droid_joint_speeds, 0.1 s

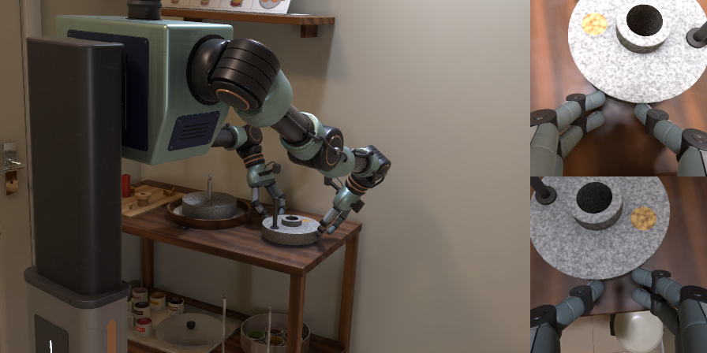R joints 53 -5 26 27 -82 -9, 635 -67 900, -8 50 -86, 99 14 -1, 28, tips 0 -24 146, 12 21 147, -12 21 146. L joints 47 -1 37 29 -87 -6, 631 110 899, -5 -50 -87, -100 8 1, 29, tips 0 25 146, 12 -21 147, -12 -21 147. Torso joints 814. Base. Camera -802 -982 1490, 76 60 -26, 63 -78 5

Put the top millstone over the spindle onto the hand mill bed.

[-0.06, 0.00, 0.21, -0.01, -0.13, 0.07, 0.90, 0.000, 0.010, -0.003, 0.000, 0.000, 0.000, 0.000, 0.000, 0.000, -0.01, 0.00, 0.11, 0.00, -0.09, 0.05, 0.80, 0.000, -0.015, -0.008, 0.000, 0.000, 0.000, 0.000, 0.000, 0.000, 0.000, 0.000, 0.000, 0.00]
